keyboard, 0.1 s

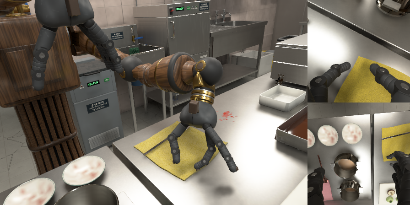R -153 107 395, 0 100 0, 80 0 59, 126, tips 0 -75 145, 23 74 147, 0 74 147, -23 74 147. L 58 350 407, -31 77 -57, -89 -2 46, 36, tips 0 30 145, 23 -102 129, 0 -23 147, -23 -103 129. Camera 389, -3 42 91, 100 8 0

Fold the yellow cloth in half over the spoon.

L> x6 thumb 0 -1 2 index 0 -2 -1 middle 0 -8 3 ring 0 -1 0
